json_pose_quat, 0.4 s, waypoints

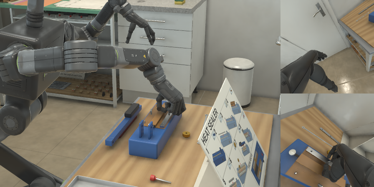R 588 -105 79, -14 2 -99, 98 -16 -14, 10, tips 17 29 107, 18 65 108, 6 43 74, -10 40 66, -21 39 59. L 386 428 194, 0 0 -100, -100 0 0, 96, tips 15 12 123, 21 -106 124, 4 -106 125, -13 -107 122, -28 -104 102. Base. Camera 736 -1506 753, -16 91 -39, 98 17 -1
{"right": {"position": [0.588, -0.105, 0.079], "rotation": [0.053, -0.759, -0.648, 0.046], "gripper": 0.010, "thumb": [0.017, 0.029, 0.107], "index": [0.018, 0.065, 0.108], "middle": [0.006, 0.043, 0.074], "ring": [-0.010, 0.040, 0.066], "little": [-0.021, 0.039, 0.059]}, "left": {"position": [0.386, 0.428, 0.194], "rotation": [0.002, 0.707, -0.707, 0.000], "gripper": 0.096, "thumb": [0.015, 0.012, 0.123], "index": [0.021, -0.106, 0.124], "middle": [0.004, -0.106, 0.125], "ring": [-0.013, -0.107, 0.122], "little": [-0.028, -0.104, 0.102]}, "base": [0.000, 0.000, 0.000]}

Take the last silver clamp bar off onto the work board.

{"right": {"position": [0.588, -0.105, 0.069], "rotation": [0.050, -0.758, -0.649, 0.043], "gripper": 0.002, "thumb": [0.017, 0.035, 0.106], "index": [0.018, 0.060, 0.108], "middle": [0.006, 0.044, 0.074], "little": [-0.021, 0.039, 0.060]}, "left": {"position": [0.386, 0.428, 0.195], "rotation": [0.001, 0.707, -0.707, 0.000]}, "base": [0.000, 0.000, -0.001]}
